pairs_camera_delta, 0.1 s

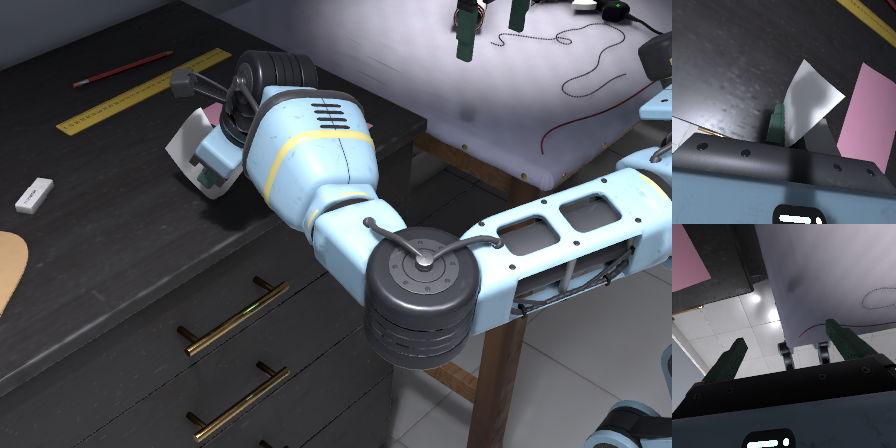R 211 -255 1330, -2 78 62, 68 -44 59, 110. L -153 -60 1196, -43 41 80, 49 -64 59, 2. Camera 780, 2 -78 -62

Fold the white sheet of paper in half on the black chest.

R: position x=+0 y=+0 z=+0 | L: position x=-5 y=+4 z=-7 rotation rx=-0.5 ry=-4.7 rz=-22.2 grip=+3
